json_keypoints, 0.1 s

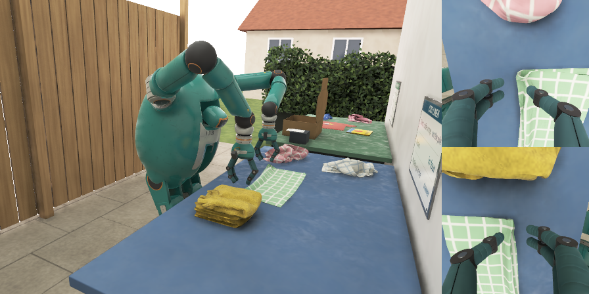R 361 -168 879, 1 1 -100, -100 0 -1, 36, tips 0 -27 146, 12 26 147, -12 26 147. L 344 174 876, 2 1 -100, 100 -1 2, 36, tips 0 27 145, 12 -26 147, -12 -26 146. Base. Camera 761 -1164 1290, -43 87 -26, 89 45 4
{"right": {"points": [359.8, -168.8, 999.2, 388.9, -168.3, 879.4, 332.7, -168.1, 879.0], "thumb": [0.0, -27.3, 145.5], "index": [11.5, 25.9, 146.9], "middle": [-11.5, 26.2, 147.0]}, "left": {"points": [342.0, 172.4, 996.5, 372.1, 173.7, 876.9, 315.8, 174.5, 876.0], "thumb": [0.0, 27.1, 145.1], "index": [11.5, -26.4, 146.6], "middle": [-11.5, -26.1, 146.3]}, "base": [0.0, 0.0, 0.000]}

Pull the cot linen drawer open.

{"right": {"points": [359.4, -167.7, 1019.4, 388.6, -167.1, 899.6, 331.9, -166.9, 899.2], "thumb": [0.0, -28.0, 145.5], "index": [11.5, 26.0, 146.8], "middle": [-11.5, 26.3, 146.9]}, "left": {"points": [342.4, 172.2, 1016.5, 372.4, 173.6, 897.0, 316.0, 174.4, 896.1], "thumb": [0.0, 27.6, 145.2], "index": [11.5, -27.1, 146.3], "middle": [-11.5, -26.6, 146.2]}}
